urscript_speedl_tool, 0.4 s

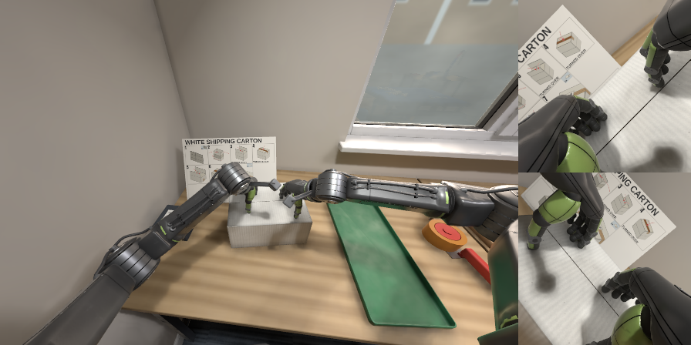R 109 462 408, -3 100 9, -40 -10 91, 75, tips 16 6 126, 23 95 126, 2 97 126, -15 100 122, -34 96 106. L -29 469 434, 1 100 1, -15 1 -99, 69, tips 14 -6 124, 22 -94 125, 4 -85 125, -12 -86 122, -28 -88 109. Base. Head -5 38. Camera 618, 0 61 79, 100 0 0

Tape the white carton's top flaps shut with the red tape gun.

speedl(in_tool([-0.176, -0.039, -0.085, 0.03, -0.05, 0.62]), a=5) # right
rq_move(0) # right
set_thumb([-0.003, -0.015, -0.009]) # right
set_index([-0.006, 0.004, -0.005]) # right
set_middle([0.006, 0.008, -0.006]) # right
set_ring([0.006, 0.016, -0.014]) # right
set_little([0.002, 0.006, -0.009]) # right
speedl(in_tool([0.000, -0.001, -0.001, 0.00, 0.00, 0.00]), a=5) # left
rq_move(165) # left
set_thumb([0.004, -0.069, -0.008]) # left
set_index([-0.005, 0.044, 0.002]) # left
set_middle([-0.001, 0.028, -0.004]) # left
set_ring([0.000, 0.000, 0.000]) # left
set_little([0.000, 0.000, 0.000]) # left
set_base([0.000, 0.000, 0.000])
set_head([0.00, 0.00])
